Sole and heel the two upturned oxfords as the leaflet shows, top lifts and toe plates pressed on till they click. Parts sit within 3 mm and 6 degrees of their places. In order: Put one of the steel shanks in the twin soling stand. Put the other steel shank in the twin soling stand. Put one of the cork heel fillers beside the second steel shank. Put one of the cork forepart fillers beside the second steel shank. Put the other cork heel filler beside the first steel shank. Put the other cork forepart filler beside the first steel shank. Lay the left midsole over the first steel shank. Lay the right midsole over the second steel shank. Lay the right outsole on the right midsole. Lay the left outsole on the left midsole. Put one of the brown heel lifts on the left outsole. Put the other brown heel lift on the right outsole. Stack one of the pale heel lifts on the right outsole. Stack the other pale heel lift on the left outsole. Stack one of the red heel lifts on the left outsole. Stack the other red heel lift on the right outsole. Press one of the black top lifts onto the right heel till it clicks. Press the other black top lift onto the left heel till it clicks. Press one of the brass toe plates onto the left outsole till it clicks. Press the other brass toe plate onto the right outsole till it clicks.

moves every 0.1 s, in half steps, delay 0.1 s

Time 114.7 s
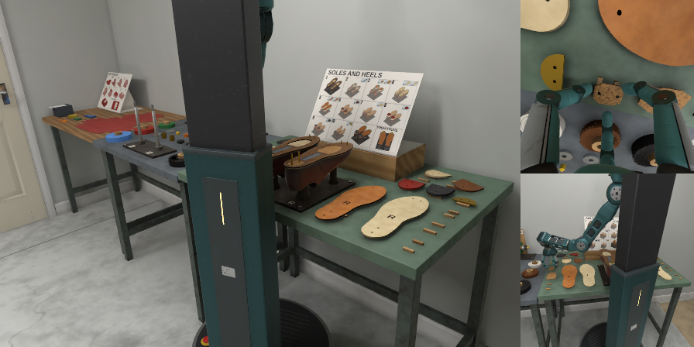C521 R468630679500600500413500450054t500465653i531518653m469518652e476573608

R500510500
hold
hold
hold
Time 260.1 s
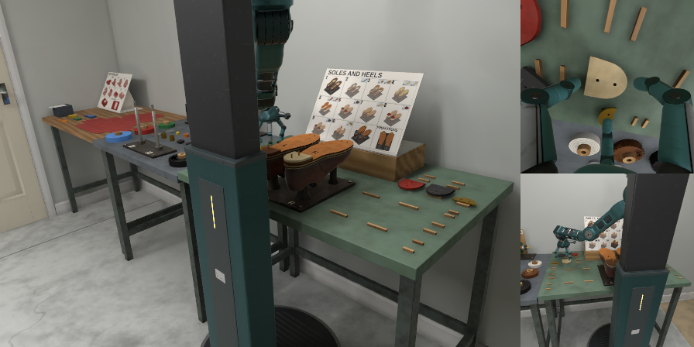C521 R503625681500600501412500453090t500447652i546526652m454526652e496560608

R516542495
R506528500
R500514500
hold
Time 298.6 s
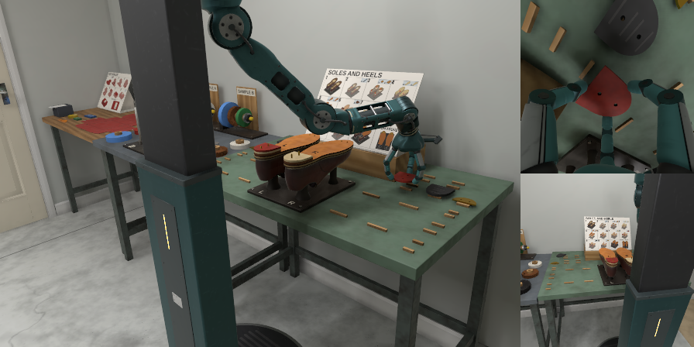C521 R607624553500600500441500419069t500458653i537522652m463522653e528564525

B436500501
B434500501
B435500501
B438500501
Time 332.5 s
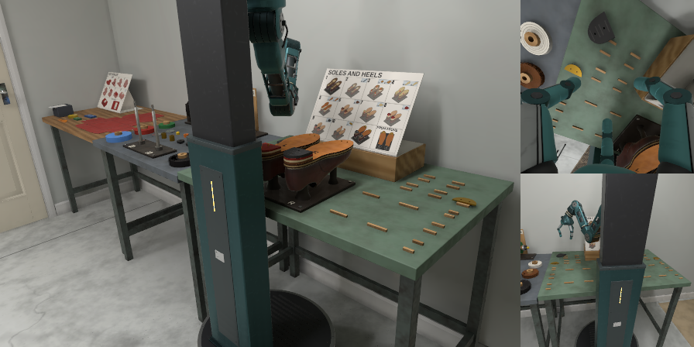C521 R516582682501600506565504424090t500447653i546527652m454527652e515571620

hold
hold
R501500511498502501500 B500500500
R507502525495502503500
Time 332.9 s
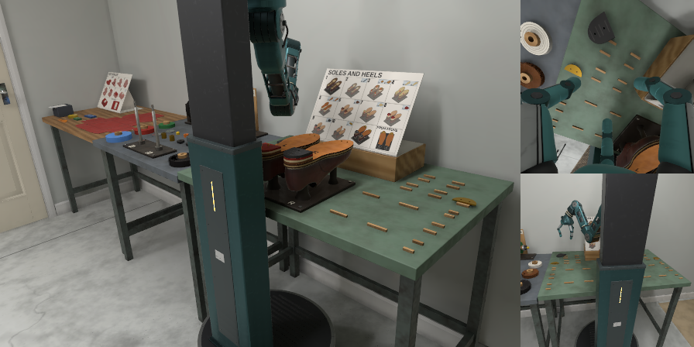C521 R516582682501600506565504424090t500447653i546527652m454527652e515571621

R511506545493504504500
R512514562490508505500
R511534572488508507500
R513554573488508507500
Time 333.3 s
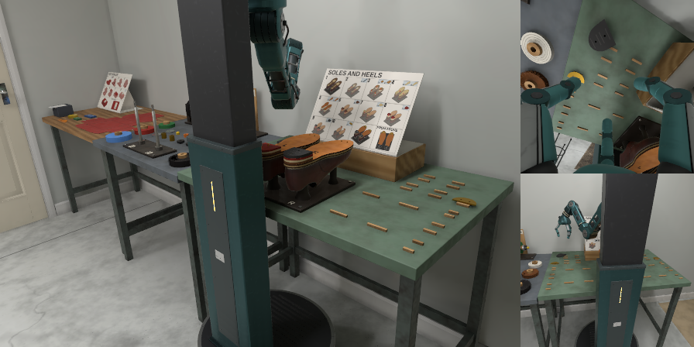C521 R519585695497600497561500421090t500447653i546527652m454527652e517564629

R514564563489508507500
R511562552492506506500
R508548534497504503500
R504530520499502502500
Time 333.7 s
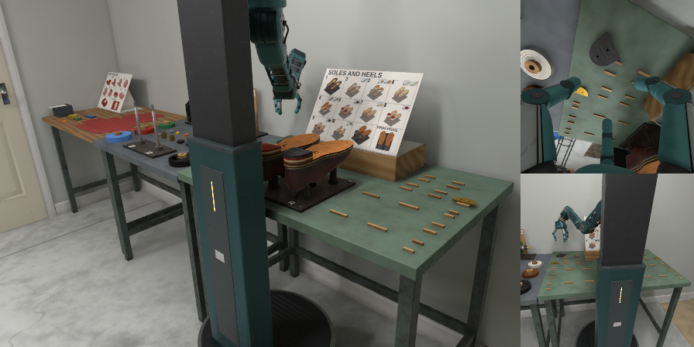C521 R521598706492599490558496419090t500447653i546527652m454527652e519558635

R501514509
hold
hold
hold
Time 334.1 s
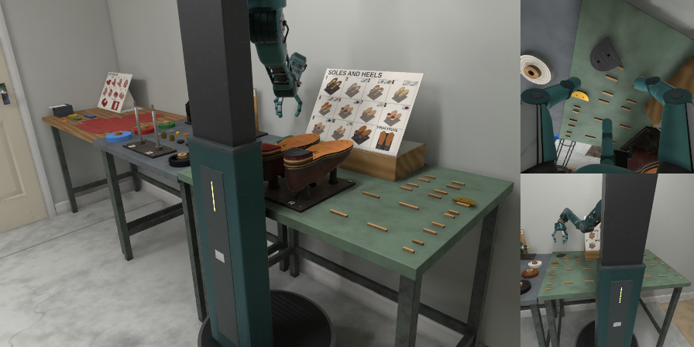C521 R521599707492599490558497418090t500447653i546527652m454527652e519557636

R500504500
R500516500e500516500
R500532500e500534500
R500546500e500546500
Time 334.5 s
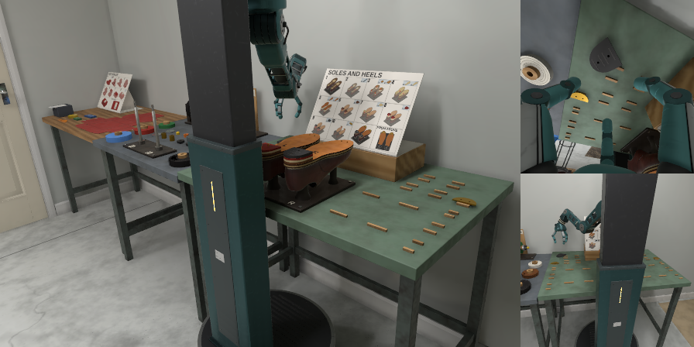C521 R521602707492599490558497418090t500447653i546527652m454527652e519558636

R500554500e498548499
R500554500e499546498
R500544500e498542499
R500538500e500540500
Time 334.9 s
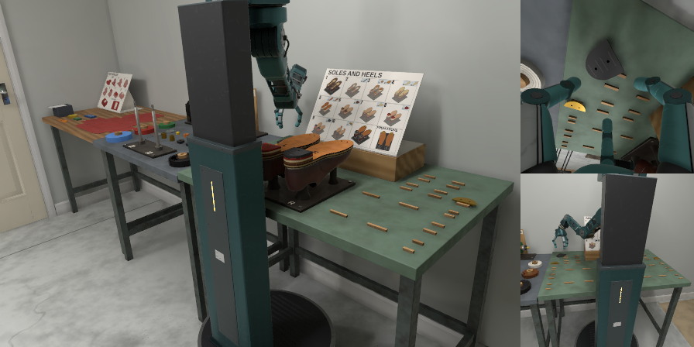C521 R521614707492599490558497418090t500447653i546527652m454527652e519570636

R500540500e500542500
R500540500e500542500
R500530500e499540502
R500514500e499524502
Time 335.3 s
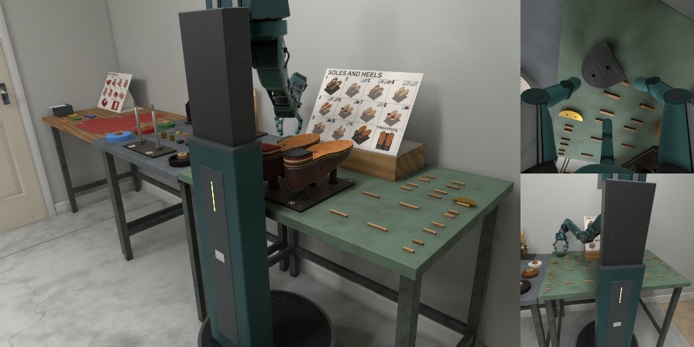C521 R521622707492599490558497418090t500447653i546527652m454527652e519579636

hold
hold
hold
hold
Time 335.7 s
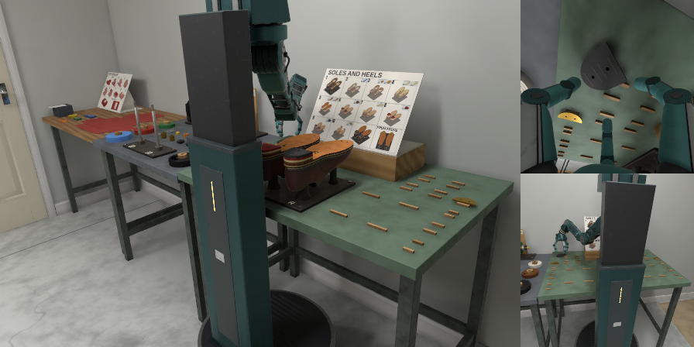C521 R521622707492599491558497418090t500447653i546527652m454527652e519580636

R499500502499504498500t500502500i498499500m502499500
R498500508497508495500t500505500i495497500m504497500
R495504515499512489500
R495508522498518485500t500505499i496498500m504497500
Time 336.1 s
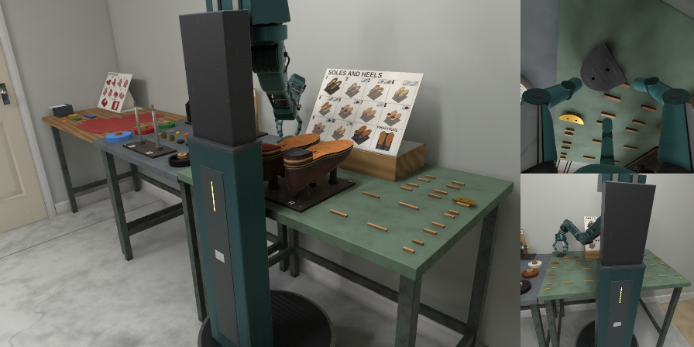C521 R521622708495599490553494415083t500451653i543525652m457525652e518579637

R494514525497522482500t500510498i488493498m513493498
R494520525496522484500t500502500i499499500m502499500
R496526520498516487500
R498526512499510491500t500496501
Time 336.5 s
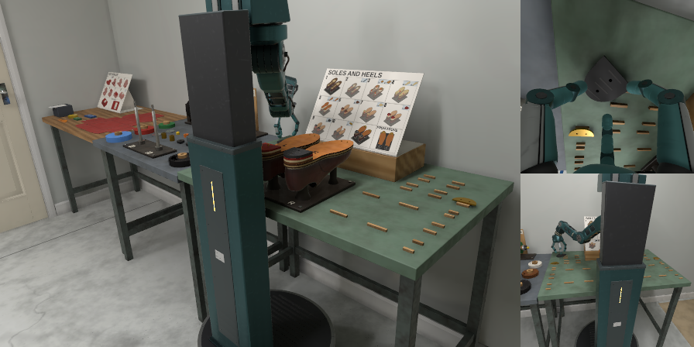C521 R520626713504599487539486409072t500455652i538522652m462522652e513576640

R498522506499504496500
R499518502501502498500
hold
hold
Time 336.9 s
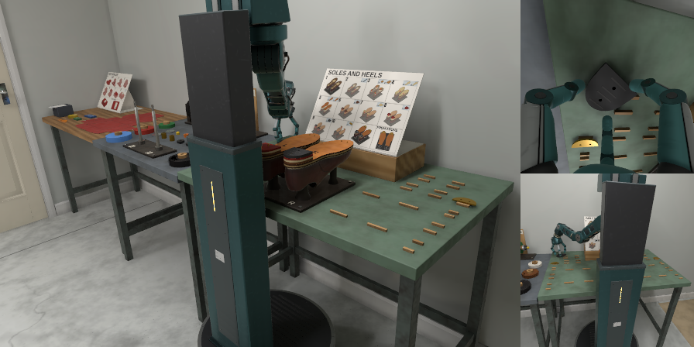C521 R520630714506599487537485408077t500453653i540523652m460523652e513576640

hold
hold
R502506499499500502500
R502510499
hold
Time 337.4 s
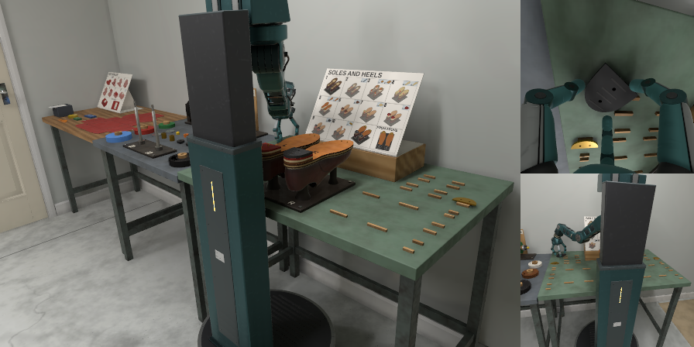C521 R520631714506599486537485408077t500453653i540523652m460523652e513576640

hold
hold
Rt500505500i496498500m504498500
hold
Rt500505500i496498500m504498500
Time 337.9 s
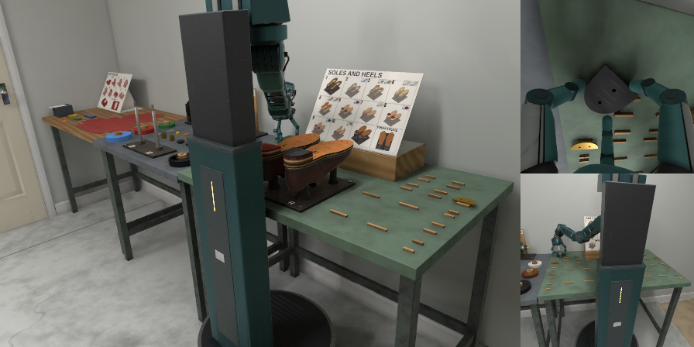C521 R520631714505599486537485408071t500457653i538522652m462522652e513576640

Rt500505500i496498500m504498500
Rt500505500i496498500m504498500
Rt500501500i496498500m504497500
Rt500503499m504498499
Rt500506498i493496498m507496498
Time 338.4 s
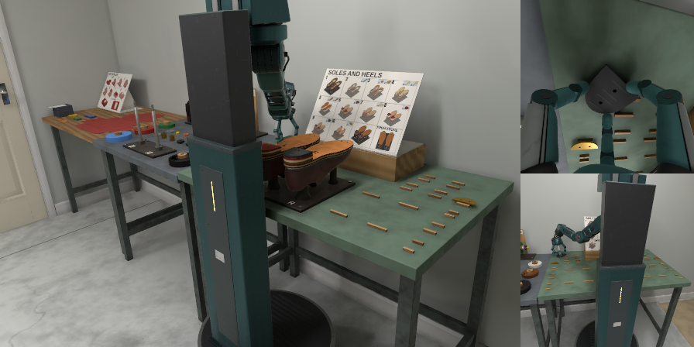C521 R520631714505599487537486408064t500460653i536521652m466520653e513576640

hold
Rt500506499i493496499m507496499
Rt500505499i492495498m508496498
Ri491495498m509495498
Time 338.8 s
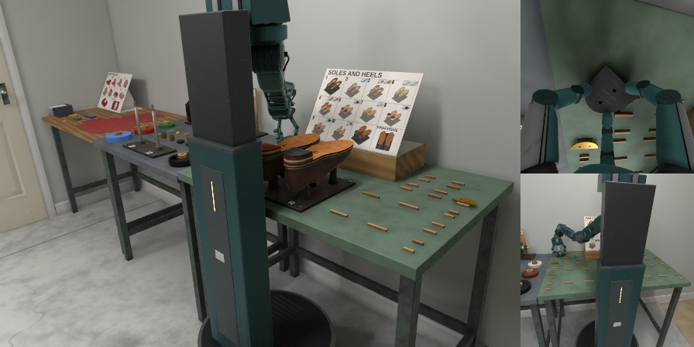C521 R520631714505599487537486408058t500466651i534520652m467519652e513576640

Rt500504499i490494497m510494497
R500500500t500505499i489493497m511494497
R500496500t500506499i488493497m512493497
R500484500
R500470500
R500460500
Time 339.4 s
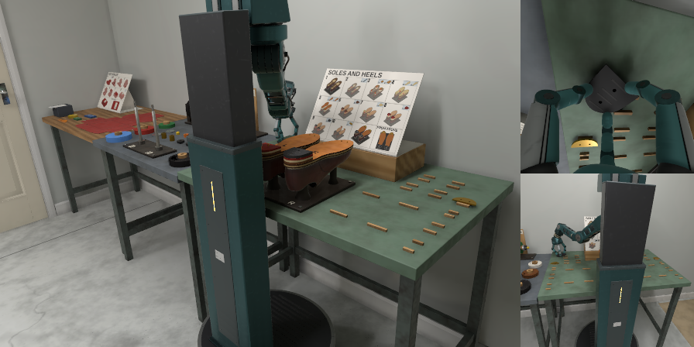C521 R520628714505599487537485408058t500466652i534520652m467519652e513576641

R500458500
R500466500
hold
R500496500
